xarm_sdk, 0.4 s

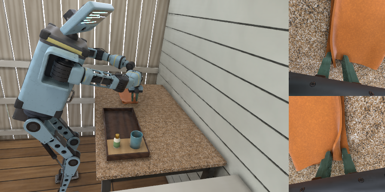R 553 64 25, 0 -1 -100, 100 -6 0, 24. L 569 315 26, 0 0 -100, -100 6 0, 24. Base. Camera 117 -1199 699, 34 84 -43, 94 -32 13
right.set_servo_cartesian([552.6, 64.1, 24.7, -180.0, 0.8, 86.8])
right.set_gripper_position(182)
left.set_servo_cartesian([568.7, 315.0, 25.7, -179.8, 0.3, -93.2])
left.set_gripper_position(189)
base.move(0.0, 0.0, 0.0)

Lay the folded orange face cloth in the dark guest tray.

right.set_servo_cartesian([564.7, 63.8, 39.5, -180.0, 0.8, 86.8])
right.set_gripper_position(313)
left.set_servo_cartesian([580.9, 314.6, 40.6, -179.8, 0.3, -93.2])
left.set_gripper_position(313)
